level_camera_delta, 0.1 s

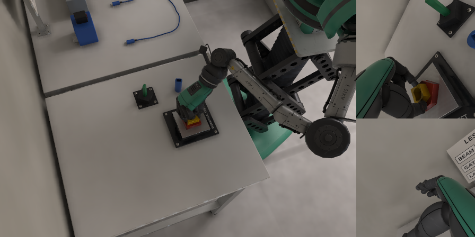R -73 477 744, -4 20 -98, -100 1 5, 96, tips 15 -12 123, 21 106 124, 4 106 125, -13 107 122, -28 104 102. L 74 874 416, 13 93 -34, 94 0 35, 17, tips 15 -23 124, 15 -65 125, 6 -45 62, -10 -43 56, -22 -42 51. Base. Camera 929, 4 91 42, 100 -4 0

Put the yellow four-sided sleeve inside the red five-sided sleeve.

R500500500 L500501500500500500485t501487497i502512497m500501501r500500500l500500500 B500500500
